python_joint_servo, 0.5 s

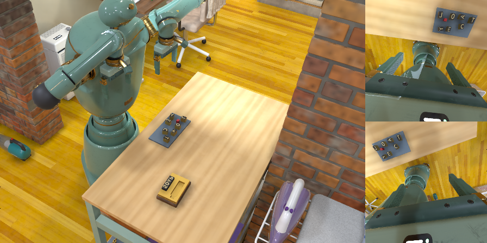R joints 138 56 -78 122 -108 146 -162, 337 -236 304, 0 0 -100, 0 -100 0, 110. L joints 146 26 -97 118 162 -101 119, 343 63 246, 0 0 -100, 0 -100 0, 110. Torso joints 238. Base. Camera 1133 -993 1185, -39 60 -70, 82 58 4
right.servo_j([2.401, 0.970, -1.354, 2.122, -1.876, 2.556, -2.831])
right.gripper.move(0.110)
left.servo_j([2.556, 0.449, -1.694, 2.068, 2.829, -1.755, 2.074])
left.gripper.move(0.110)
torso.move(0.238)
base.move(0.000, 0.000, 0.000)

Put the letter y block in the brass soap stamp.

right.servo_j([2.401, 0.971, -1.353, 2.123, -1.876, 2.556, -2.831])
left.servo_j([2.559, 0.450, -1.693, 2.070, 2.832, -1.755, 2.076])
base.move(0.003, -0.035, 0.109)
